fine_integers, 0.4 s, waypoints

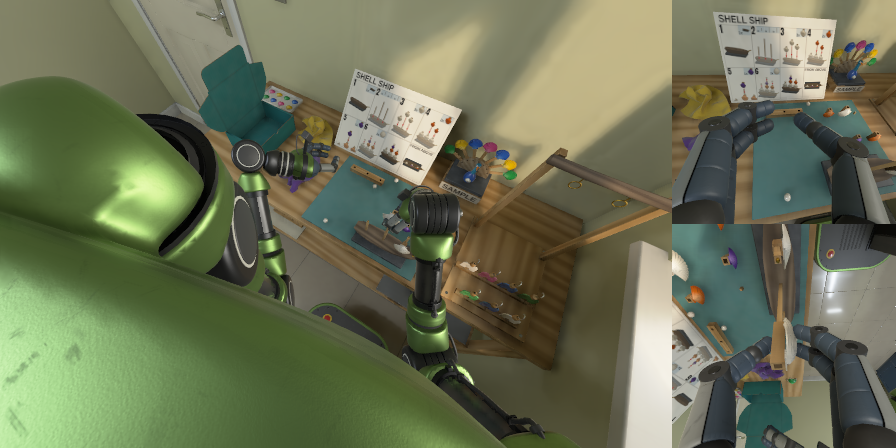R 433 73 1007, 2 31 -95, -100 -1 -2, 18, tips 0 -19 145, 12 17 146, -12 16 147. L 482 317 1064, 88 -15 -46, -17 -99 0, 21, tips 0 20 145, 12 -19 147, -12 -18 147. Base. Camera 85 36 1605, 37 24 -90, 55 -84 0
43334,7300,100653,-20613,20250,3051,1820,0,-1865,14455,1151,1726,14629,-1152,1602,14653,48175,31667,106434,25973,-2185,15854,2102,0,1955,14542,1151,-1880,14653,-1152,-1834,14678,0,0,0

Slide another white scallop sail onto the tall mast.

43151,7337,93548,-20610,20247,3045,354,0,-690,14047,1152,846,14377,-1152,637,14311,48161,31654,106446,25972,-2189,15857,2101,0,1986,14561,1152,-1906,14700,-1151,-1816,14677,6,-4,-1
